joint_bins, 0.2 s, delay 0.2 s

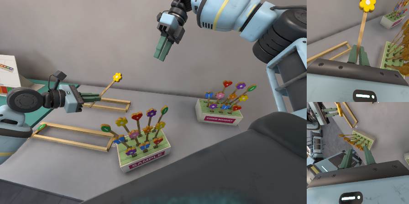R joints 124 40 -99 69 -42 96 5, 496 -212 405, -18 52 -84, 45 -72 -54, 34. L joints 61 34 -42 101 80 -60 -30, 533 68 251, 35 -79 -50, -94 -31 -17, 9. Torso joints 512. Base. Head -21 43. Camera 97 -30 575, 68 -26 -69, -36 -93 0

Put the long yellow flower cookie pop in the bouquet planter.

129 114 135 115 138 120 145 80 137 111 128 112 138 127 107 19 128 128 128 128 128 128
